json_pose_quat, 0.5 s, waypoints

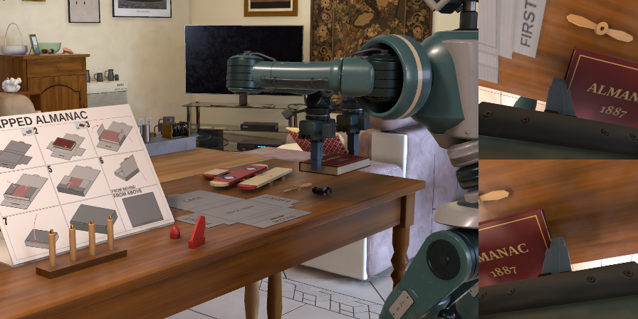R 456 -47 88, -1 -3 -100, 33 -94 3, 0. L 388 137 88, -1 2 -100, 34 -94 -3, 0. Base. Camera -1114 1332 445, 83 -53 -18, -54 -84 0
{"right": {"position": [0.456, -0.047, 0.088], "rotation": [0.014, 0.986, 0.168, -0.005], "gripper": 0.000}, "left": {"position": [0.388, 0.137, 0.088], "rotation": [0.012, -0.985, -0.175, 0.004], "gripper": 0.000}, "base": [0.000, 0.000, 0.000]}

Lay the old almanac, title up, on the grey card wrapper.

{"right": {"position": [0.436, 0.078, 0.078], "rotation": [0.000, 0.985, 0.173, -0.004], "gripper": 0.001}, "left": {"position": [0.374, 0.248, 0.079], "rotation": [0.002, -0.985, -0.173, 0.003]}}
